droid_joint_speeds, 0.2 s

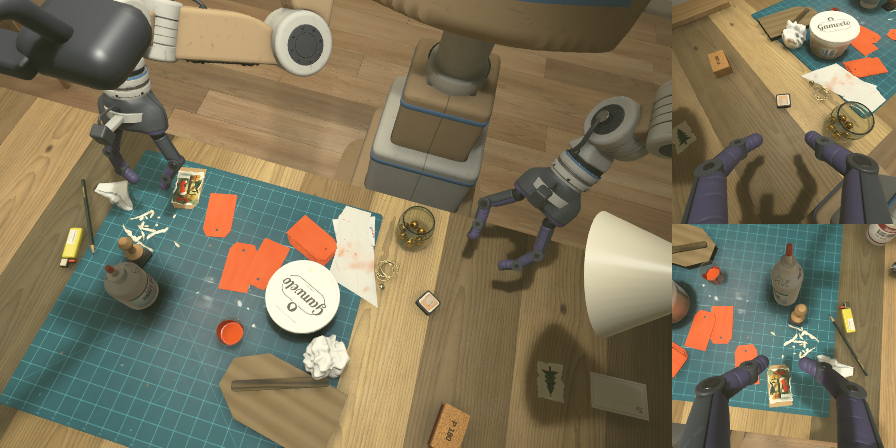R joints 37 -7 53 101 -44 -111 76, 454 -430 136, 37 3 -93, 9 -100 0, 34, tips 0 -26 146, 0 25 146. L joints 92 29 -128 124 -25 -46 -144, 389 112 106, 50 -36 -79, -57 -82 1, 48, tips 0 32 146, 0 -32 147. Torso joints 509. Camera 709 -75 716, -42 -8 -90, -29 96 4

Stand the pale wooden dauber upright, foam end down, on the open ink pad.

done
